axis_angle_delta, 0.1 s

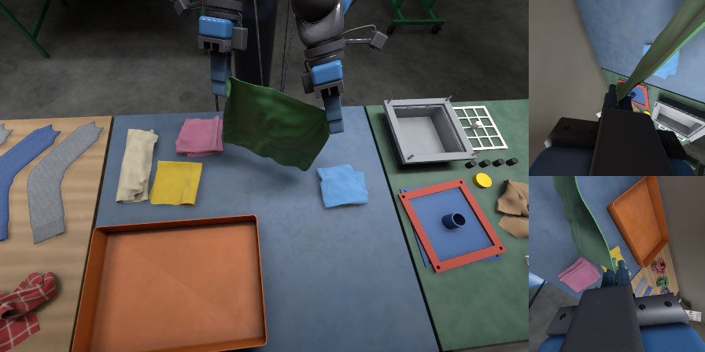R 377 -61 312, 56 -8 -82, 78 -26 56, 6. L 457 177 308, 60 33 -73, -80 27 -53, 6. Base. Camera 738 10 704, -39 5 -92, 0 100 6

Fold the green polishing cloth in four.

right position: 0.0 0.0 0.0; gripper: 0.6
left gripper: 0.6
base: 0.0 0.0 0.0
